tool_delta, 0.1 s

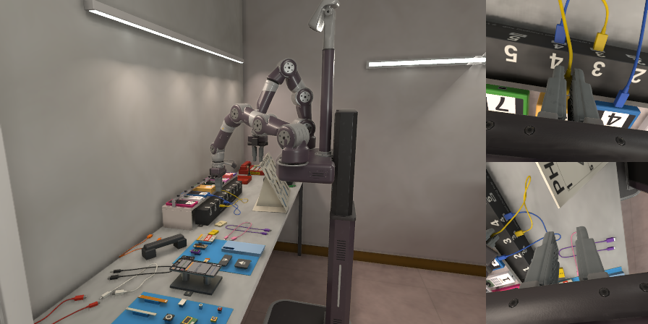R 73 310 1595, 0 100 0, 91 0 -42, 24. L -138 481 1641, 0 100 0, -29 0 -96, 10. Base. Camera 1408, 0 20 98, 100 1 0

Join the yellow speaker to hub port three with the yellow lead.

R500500500 L497500500500500500491 B500500500
